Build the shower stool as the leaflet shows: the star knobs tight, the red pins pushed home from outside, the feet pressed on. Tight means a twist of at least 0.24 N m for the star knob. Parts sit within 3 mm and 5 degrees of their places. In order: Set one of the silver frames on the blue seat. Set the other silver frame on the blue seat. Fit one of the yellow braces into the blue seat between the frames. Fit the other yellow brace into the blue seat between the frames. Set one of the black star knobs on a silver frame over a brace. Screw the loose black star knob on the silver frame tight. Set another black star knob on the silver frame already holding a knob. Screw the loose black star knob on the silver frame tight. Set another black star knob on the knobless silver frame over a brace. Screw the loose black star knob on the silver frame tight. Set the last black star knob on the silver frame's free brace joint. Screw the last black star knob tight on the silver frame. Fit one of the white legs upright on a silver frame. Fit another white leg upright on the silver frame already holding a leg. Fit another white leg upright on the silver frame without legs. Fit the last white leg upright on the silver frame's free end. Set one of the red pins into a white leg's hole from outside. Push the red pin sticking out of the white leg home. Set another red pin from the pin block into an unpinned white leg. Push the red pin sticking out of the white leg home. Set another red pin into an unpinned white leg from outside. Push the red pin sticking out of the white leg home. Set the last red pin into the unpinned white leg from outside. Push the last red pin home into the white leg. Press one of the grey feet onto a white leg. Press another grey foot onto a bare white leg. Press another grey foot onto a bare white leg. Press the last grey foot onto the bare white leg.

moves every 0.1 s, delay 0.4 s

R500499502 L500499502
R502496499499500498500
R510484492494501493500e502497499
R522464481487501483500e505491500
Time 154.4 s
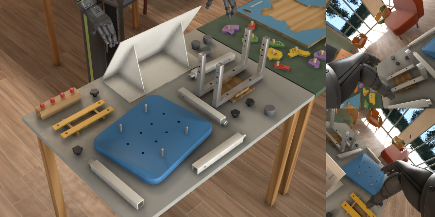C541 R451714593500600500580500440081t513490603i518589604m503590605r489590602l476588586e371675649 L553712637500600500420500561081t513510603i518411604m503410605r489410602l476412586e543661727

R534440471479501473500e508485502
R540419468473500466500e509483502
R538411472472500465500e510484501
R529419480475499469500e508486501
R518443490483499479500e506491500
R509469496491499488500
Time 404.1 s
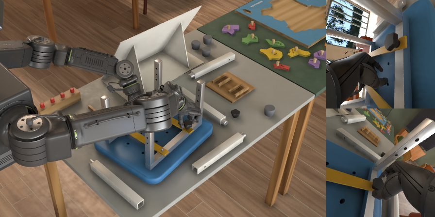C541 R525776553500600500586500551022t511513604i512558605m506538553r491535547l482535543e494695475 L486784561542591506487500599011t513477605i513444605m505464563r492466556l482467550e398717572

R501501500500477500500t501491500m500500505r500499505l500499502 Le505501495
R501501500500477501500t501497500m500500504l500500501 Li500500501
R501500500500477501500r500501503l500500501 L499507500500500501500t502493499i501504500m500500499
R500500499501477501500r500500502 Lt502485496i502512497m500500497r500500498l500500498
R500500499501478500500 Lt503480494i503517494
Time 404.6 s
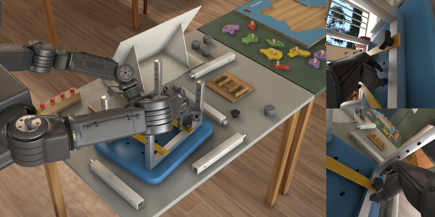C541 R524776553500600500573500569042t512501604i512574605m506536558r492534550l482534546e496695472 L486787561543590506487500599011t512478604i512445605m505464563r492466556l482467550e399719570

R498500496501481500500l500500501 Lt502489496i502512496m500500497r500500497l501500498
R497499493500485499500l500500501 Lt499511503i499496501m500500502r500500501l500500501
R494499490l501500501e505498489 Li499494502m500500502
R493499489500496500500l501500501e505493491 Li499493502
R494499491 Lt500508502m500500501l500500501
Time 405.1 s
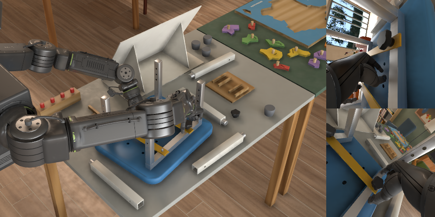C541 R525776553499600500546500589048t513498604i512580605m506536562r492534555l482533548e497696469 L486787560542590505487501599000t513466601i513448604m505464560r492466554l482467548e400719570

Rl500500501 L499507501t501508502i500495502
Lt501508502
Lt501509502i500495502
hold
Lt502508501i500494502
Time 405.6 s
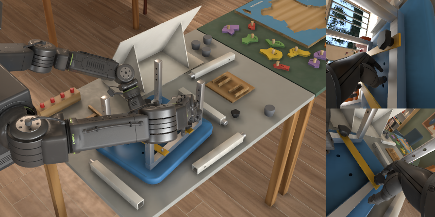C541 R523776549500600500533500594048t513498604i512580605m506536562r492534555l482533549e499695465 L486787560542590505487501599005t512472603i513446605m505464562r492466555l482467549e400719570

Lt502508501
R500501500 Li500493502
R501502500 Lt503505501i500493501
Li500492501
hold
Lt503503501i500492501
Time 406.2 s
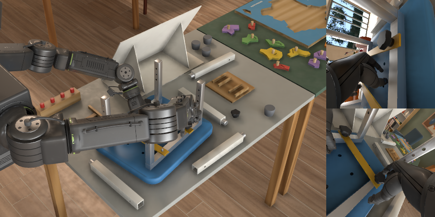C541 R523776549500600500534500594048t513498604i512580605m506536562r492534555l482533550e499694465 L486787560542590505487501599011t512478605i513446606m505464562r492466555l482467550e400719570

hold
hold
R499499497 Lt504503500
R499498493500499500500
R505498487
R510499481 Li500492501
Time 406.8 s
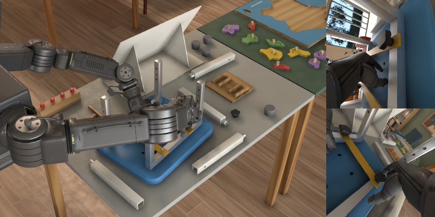C541 R523777549500600500534500594048t513498604i512580605m506536562r492534555l482533550e499695465 L486787561542590505487500599011t512478605i513445605m505464562r492466555l482467550e400719570

R508500476 Lt504502501
R499501474i500494501
R486501478i501491502e505496477
R476501487i502491502e503499482
R472501501i503492502 Lt504502501
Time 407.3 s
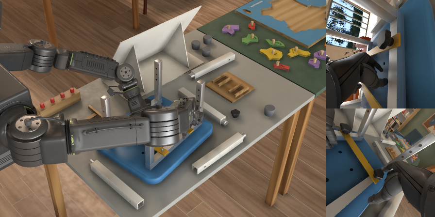C541 R524776546500600500533500595051t513498604i513586604m506536562r492534555l482533550e500694461 L486787561542590505487501599012t512478604i513444605m505464562r492466555l482467550e400719570

R475501515
R486501523i502499501
R499500526i501502500 Lt505501501i499493502
R513500520i501506500
R523500511i499507499
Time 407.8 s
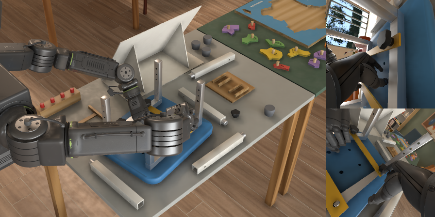C541 R519776539500600500533500594046t513498604i512576606m506536562r492534555l482533550e502693453 L486787561542590506487500599012t512478604i513444605m505464562r492466555l482467550e400718570

R528500497i499509499
R527501485500501499500i497507498 Lt506501500
R516501476e505496483
R503501472i496495501e506490478
R487500477i496490502
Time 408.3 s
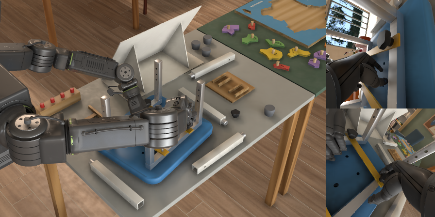C541 R520776547499600500532500595048t512498604i517580606m506536562r492534555l482533550e500695461 L485787561543590505487500599011t512477605i512444606m505464562r492466555l482467550e400718570

R477500486i498487503 Li500493501
R472501501i501487503
R473501514i503491502 Lt506500500
R484501523i503498501 Lt506499500
R498501525i502502500
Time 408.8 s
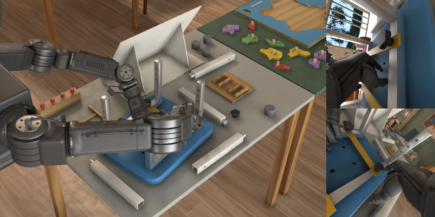C541 R524776540501600500533500594052t512498604i510589603m506536562r492534555l482533550e502694455 L486787561542590505488500599011t512478605i513445606m505464562r492466555l482467550e400718570

R513501520i501506499 Lt506499500i499492501
R523500511i500510499
R528500498i498512498e499503505 Lt507498500
R529500485i497512498e502500493
R517501475i496503499
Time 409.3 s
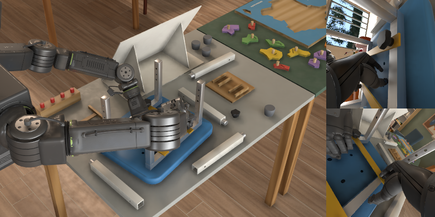C541 R516776545500600500533500594043t513498604i514569607m506536562r492534555l482533550e501694458 L486787561543590505487500599011t512478604i513445605m505464562r492466555l482467550e400718570

R504500472i497497501
R488500477i496492502 Li500494501
R477501486i498488503 Lt508500500
R472501500i501487503 Li500494501
R472501514i503488503 Lt507499500
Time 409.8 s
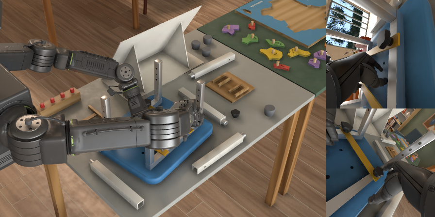C541 R525776543500600500532500595053t513498604i514591602m506536562r492534555l482533550e501695460 L486787561542590505487500599011t512477604i512443605m505464562r492466555l482467550e400718570

R481502524i503495501
R497501527i503501501 Lt506497500
R513501521i502506500 Li499495502
R524500512i501511499e495504518
R529500498i499514498e498502504
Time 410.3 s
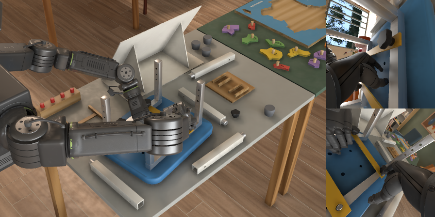C541 R518776539501600500534499594045t512498604i510575606m506536562r492534555l482533550e502693454 L486787561542590506487499599013t513479604i513444605m505464562r492466555l482467550e400718570

R529500484i496513498e502500491 Li500496501
R518501474i495504499 Li500497500
R503501470i496497500
R487501476i497493501 Li500498500
R475501486i499491502e504501482
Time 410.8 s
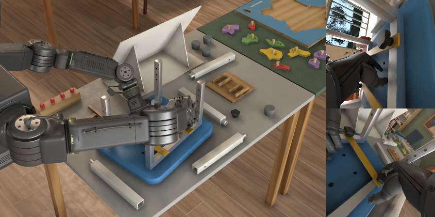C541 R522776547500600500532500595050t512498604i517584605m506536562r492534555l482533550e500695463 L485786561543590505487500599011t513476604i512442606m505464562r492466555l482467550e400718570

R471501501i501491502
R472501515i503492502 Li500498500
R484500525i503499501
R498500527i503502501 Lt505497500
R514500522i502506500
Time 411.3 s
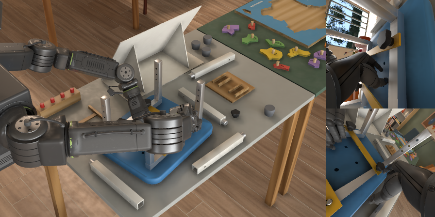C541 R521776538501600500534500594049t512498604i509582604m506536562r492534555l482533550e502693454 L486786561542590506487499599012t513478604i512444606m505464562r492466555l482467550e400718570

R524501514i501510499 Lt505497501
R523500509i499510498
R517500506i498508498 Li501500500
Ri498503499 Li501501500
Ri498499500 Li501502500
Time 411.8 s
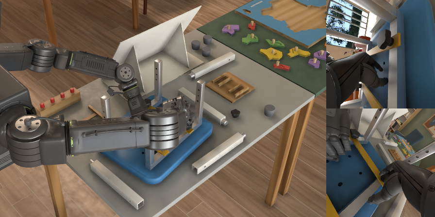C541 R518777547500600500532500595045t513498604i516574607m506536562r492534555l482533550e500695460 L486787561542590506487499599011t513477604i512443605m505464562r492466555l482467550e400718570

R501501501 Lt505499500
Ri499497500
Lt505499499i501502500
Ri500499500
Li501502500
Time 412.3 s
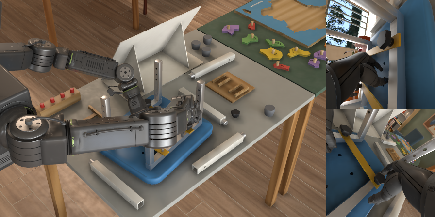C541 R523776549500600500533500594049t513498604i513583605m506536562r492534555l482533550e499697464 L486786561542590507487499599011t513477605i513443606m505464562r492466555l482467550e400718570

R500500499 Li500502500
R499501496 Li500502500
R499502492 Lt504497500
R505502486e503497489
R511501480e505497487 Lt504496500
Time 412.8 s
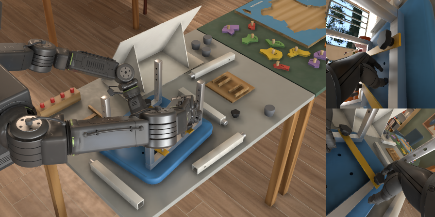C541 R523777549500600500533500594048t513498604i513580605m506536562r492534555l482533550e499697464 L486786561542590506487500599012t513478604i513444605m505464562r492466555l482467550e400718570

R508501475 Li501503500
R499501473i499493502
R486501479500500501500i500491502 Li501503499
R476501488i502490503
R473501502i503492502
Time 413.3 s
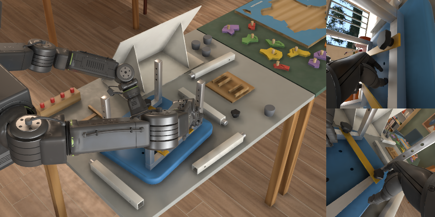C541 R525777545501600500533500594051t513498604i513587604m506536562r492534555l482533550e500697461 L486787561542590506487500599012t513478604i512443606m505464562r492466555l482467550e400718570

R474500513
R482494513i501502500 Lt504495499
R490488509i500504499e500493507 Li500503499
R503489509i500504499e499492510
R514494514e496494517 Li501504500
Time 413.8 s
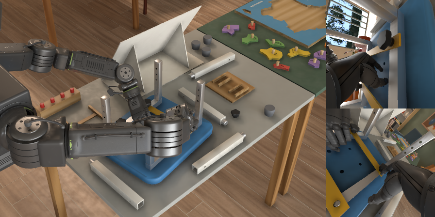C541 R519777539500600500533500594046t513498604i513576606m506536562r492534555l482533550e502694454 L486787561542590506487499599012t513478605i513444605m505464562r492466555l482467550e400718570

R522498520e494503524
R525500521i498506499e493509525 Li501504500
R522507515i495512498 Li501504500
R513513507i494507498 Lt505495500
R504512502i499501500
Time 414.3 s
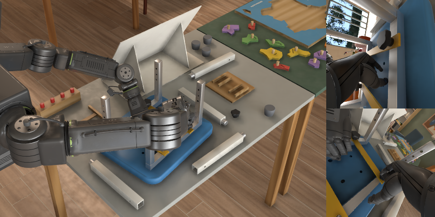C541 R517774544499600500532500595044t513498604i516572606m506536562r492534555l482533550e501693457 L486787561542590506487499599012t513478604i512444605m505464562r492466555l482467550e400718570

Li501504499
Ri501498501 Lt505494499
hold
Ri500499500 Lt504494499
hold
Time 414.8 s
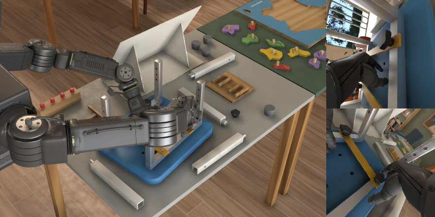C541 R523777549499600500533500595049t513498604i512583605m506536562r492534555l482533550e499697464 L486786561542590506487500599011t513478605i512444606m505464562r492466555l482467550e400718570

R501500502t500505500i500496500
R502500506i500495500 Li501505499
R503501509t500505500
R503501510t500504500i500496500
R503501507t500504500i500496500
Rt500504500i500496500
Rt500503500i500496500
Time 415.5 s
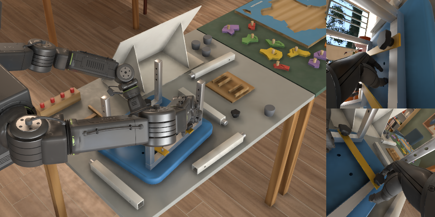C541 R523777550500600500533500594042t513502605i513577605m506536562r492534555l482533550e499697465 L486787561542590506487499599011t513477605i512444605m505464562r492466555l482467550e400718570

Rt500503500i500495500
Rt500503500 Lt504493499
Rt500504500i500495500
Rt500504500i500495500 Li501506499
Rt500504500i500495500
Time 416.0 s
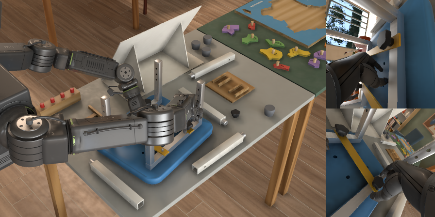C541 R524777552500600500533500594035t513507605i513571605m506536562r492534555l482533550e497699467 L486787561542590506487499599011t513477605i512444605m505464562r492466555l482467550e400718570

Rt500504500i500495500
Rt500504500i500494500
Rt500504500i500499500
Rt500504500
R500500500500503500500t500504500
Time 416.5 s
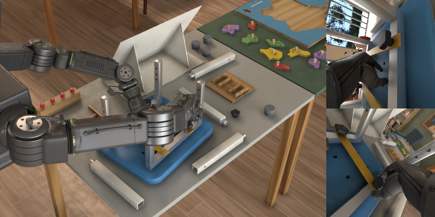C541 R524777552500600500533500594025t513513605i513564605m506536562r492534555l482533550e497699467 L486787561542590506487499599011t513477605i512444605m505464562r492466555l482467550e400718570

R500500500500507500500t500504500
R500500501500512500500t500506499i501492499 Li502506498
R500501501500515500500t502520494i503477493m500500498r500500498l500500499e498489509
R500501501500517500500t504533487i505466486m500500497l501500498 Lt504492498
R500500500500518500500t505537483i506463483r500500497
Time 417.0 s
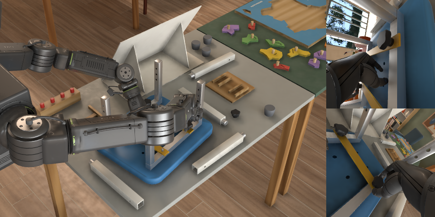C541 R524777552500600500535500594020t513518605i512563606m506536562r492534555l482533550e497699467 L486787561542590506487499599011t513477605i512444606m505464562r492466555l482467550e400718570

R500500500500519500500t506538483i506464483m500500497l501500498 Li500502500
R500500500500519500500m500500497r500500498l500500498 Lt504494499
R500500500500519500500r500500498l500500498
R500500500500518500500t507538482m500500497r500500498l500500498 Li500501501
R500500500500518500500 Lt505494499i500500501
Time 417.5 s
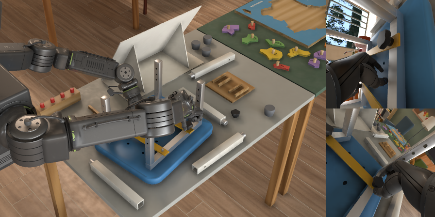C541 R524777553500600500555500584016t511520604i513560605m506536559r492534553l482533548e497695470 L486787561542590506487499599009t512477604i514447604m505464562r492466555l482467550e400718570

R500500500500519500500m500500498r500500498l500501498 Li500499501
R500500500500519500500e495501511 Lt505493499i499498501
R500500500500519500500m500501498r500501498 Li499497501
R501500500500518500500 Li499496501
R501500500500518500500
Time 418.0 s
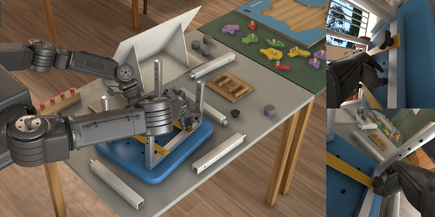C541 R524777552500600500575500566016t512520604i513560605m506536555r492533550l482533545e496696472 L485787561542590506487500599009t512477604i513448605m505464562r492466555l482467550e400718570

R500500500500518500500 Li500495501
R500500500500518500500 Lt506494499
R501500500499518500500 Li499494501
R501500500499519500500 Li499494501
R501500500500519500500 Li499493502
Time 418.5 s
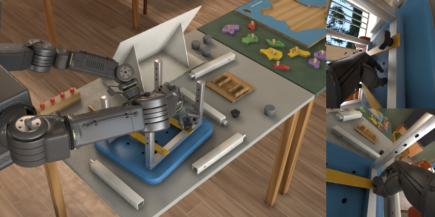C541 R524777553500600500589500545016t512520604i512560605m506537553r492534548l482534544e494696476 L485787561542590506487500599008t512476604i513448605m505464562r492466555l482467550e400719570

R500500500500519500500e489504515 Lt506495499
R501500500500518500500 Li499493502
R501500500500518500500 Li499492501
R501500500500518500500 Li499491501
R501500500500518500500 Lt507496499
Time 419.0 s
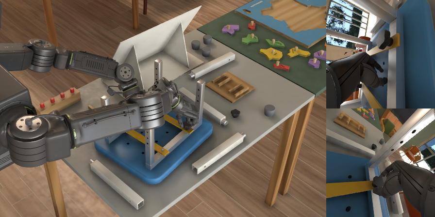C541 R524777553500600500599500517016t512520604i512560605m506537553r492534548l482534544e491699481 L485787561542590506487500599008t512476604i513447605m505464562r492466555l482467550e400718570

R501500500500519500500 Li499491502
R501500499500519500500 Lt507497499i499491502
R501500499500519500500 Li499490502
R501500500499518500500 Lt507498500
R501499500500517499500t509538482r500501499l500501499 Li498489502
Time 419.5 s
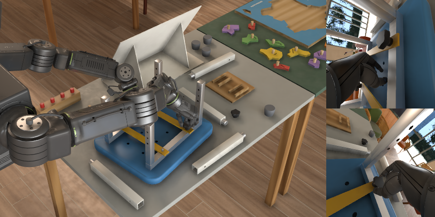C541 R524777553500600500600501490016t511520604i512560605m506537553r492534548l482534544e486701487 L485787561542590506487500599008t512475604i513446605m505464562r492466555l482467550e400718570

R501499500500515499500
R501500499500511500500 Li498488502
Lt506499500
Li498487502
hold
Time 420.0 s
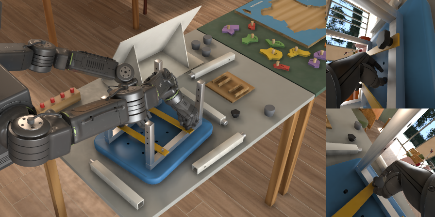C541 R524777553500600500594500466016t511520604i512560605m506537553r492534548l482534543e478705494 L485787561542590505487500599008t512475604i513446605m505464562r492466555l482467550e400718570

Lt506500500
Li498486502
R500500499
Lt506501501
Li499485502
R501500499
R500500499 Lt506502500i499484501
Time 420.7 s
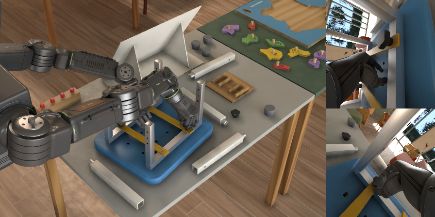C541 R524777553500600500590500457016t512520604i512560605m506537553r492535547l482535543e473708497 L485787561542590505487500599008t512475604i513447605m505464562r492466555l482467550e400719570

hold
Lt505503500
Lt505503501
Rt507536483i506466485r499501500 Lt505503501i498484501
R501500499t503519494i502482495r500501500
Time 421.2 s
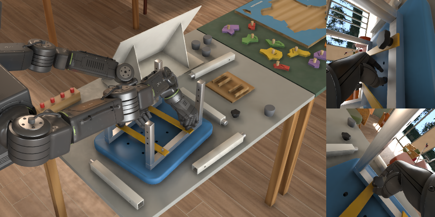C541 R524777553500600500590500457016t512520604i512560605m506537553r492535547l482535543e473707497 L485787561542590506487500599008t513475604i513446605m505464562r492466555l482467550e400718570

Rt500499500i499500500r500499500 Lt505504501i499486501
R502499500i500501500r500499500 Li500492501
Rt500499500i500502500 Li500496501
R501500499t501499500 Lt504503502i500498501
Rt501498500i500503500 Li501500501
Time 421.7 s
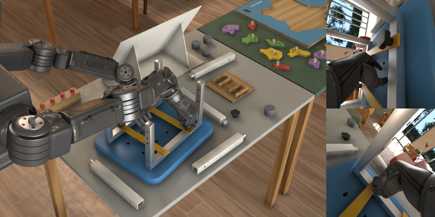C541 R524777553500600500590500457017t512519604i512560605m506537553r492536547l482535543e474707497 L486787561542590506487500599014t513476604i511436606m505464562r492466555l482467550e400718570

Rt501491499i501508500m500499504r500500502l500499501 Li501501500
Rt501493500i501506500m500499506r500499505l500498504 Lt504504501i501503500
Rt500496500i501502500m500499506r500499504l500499503 Li501504500
Ri500499500m500500505l501498503 Li502505500
Rt500501500m500500504r500500502l501499504 Li502506499
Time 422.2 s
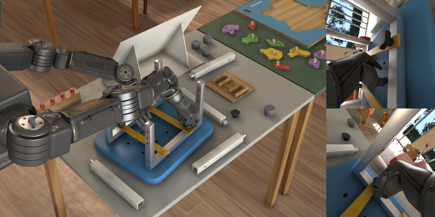C541 R524777553500600500591500458023t513516605i512564605m506537553r492535547l482535543e473707497 L485786561542590506487500599014t513477605i511436607m505464562r492466555l482467550e400718570

Li502507499
R500500500500491500500r500500502 Lt503502501i502508499
R500500500500478500500r500500502 Lt503501501i502509499
R501500499500465500500 Li502510498
R500500498500458500500r500500502 Li502511498
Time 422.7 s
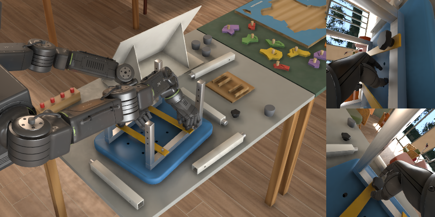C541 R524777553500600500591500458029t513510604i513568605m506536562r492534552l482532548e473708497 L486786561542590506487500599015t513478605i512438606m505464562r492466555l482467550e400718570

R500500499500454501500r500500501 Lt502501500i501510497
R499500499500453501500 Lt503501500
R500500500501452501500 Lt503501500i500503499
R500500499501452501500 Li499497501
R501500499501452501500 Li499495502
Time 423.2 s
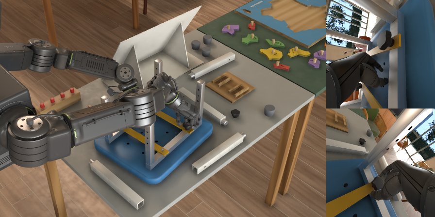C541 R524777553501600500600499496029t513510604i513568605m506536562r492534555l482532550e485702488 L485786561542590506487499599011t513478605i513446605m505464562r492466555l482467550e400718570

R501500499501452500500 Li499494502
R501500500501453500500 Li499493502
R501500500501454500500 Li499491502
R502499500501460500500 Li499490502
R503499500502473500500 Li499489502
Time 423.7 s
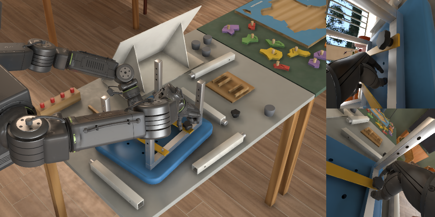C541 R524777552499600500579501561029t513510604i513568605m506536562r492534555l482532550e495699473 L485787561542590507487499599007t512476604i513450604m505464562r492466555l482467550e400718570

Lt503503502i498488503
Li498488503
Li498487503
Lt503504501i498487501
Lt503505501
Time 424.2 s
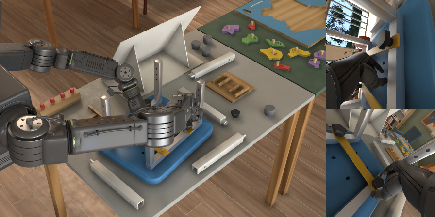C541 R524777552499600500535500594029t513510604i513568605m506536562r492534555l482532550e498700467 L485787561542590506487499599007t512476604i514449604m505464562r492466555l482467550e400718570

Li498487501
Rt500501500i500499500 Li499491501
Rt500505500i500495500 Li500494501
R499501501 Lt503505501i500495501
Rt499505500i500495500 Li500496501
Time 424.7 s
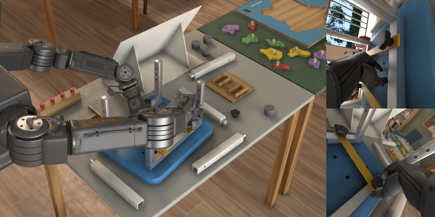C541 R524777552499600501533500594029t513510604i513568605m506536562r492534555l482532550e498701466 L485787561542590506487499599011t512476605i512441606m505464562r492466555l482467550e400718570

Rt499504500i500495500 Li500497501
Rt500504500i500495500
Rt500504500i500501500 Li500497500
R500500500500503500500t500504500i500501500 Li500498500
R500500500500508500500t501510498i502488497e500491505
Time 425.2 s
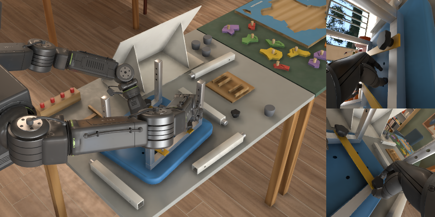C541 R524777553499600501533500594021t513516604i512563605m506536562r492534555l482532550e497701467 L485786561542590506487500599012t513477605i512441606m505464562r492466555l482467550e400718570

R501500500500513499500t502523493i504472491m500500498r500500498l500501498 Li500499500
R500501500499516500500t504535485i506462483m500500497l501500498 Li501500500
R500501500499518500500t506536483i506463482r500500497l501500498
R500501499500519500500t507537483i506463482m500500497l501500498 Lt502503500i501501500
R501500500500519500500m500500497r500500498l500500498
